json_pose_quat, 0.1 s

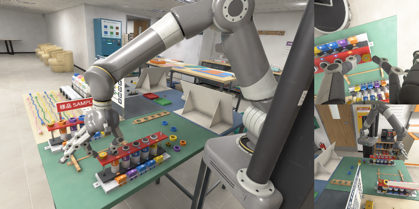R 250 536 949, 0 4 -100, -6 100 4, 31, tips 0 -29 176, 30 124 157, 0 26 178, -30 124 158. Base. Camera -275 549 1347, 86 -35 -37, -35 -94 8
{"arm": {"position": [0.250, 0.536, 0.949], "rotation": [0.002, -0.031, 0.999, 0.019], "gripper": 0.031, "thumb": [0.000, -0.029, 0.176], "index": [0.030, 0.124, 0.157], "middle": [0.000, 0.026, 0.178], "ring": [-0.030, 0.124, 0.158]}, "base": [0.000, 0.000, 0.000]}

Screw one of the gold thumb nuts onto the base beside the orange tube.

{"arm": {"position": [0.251, 0.536, 0.949], "rotation": [-0.003, -0.247, 0.969, 0.019], "gripper": 0.032, "thumb": [0.000, -0.028, 0.175], "middle": [0.000, 0.025, 0.178], "ring": [-0.030, 0.125, 0.157]}, "base": [0.000, 0.000, -0.001]}
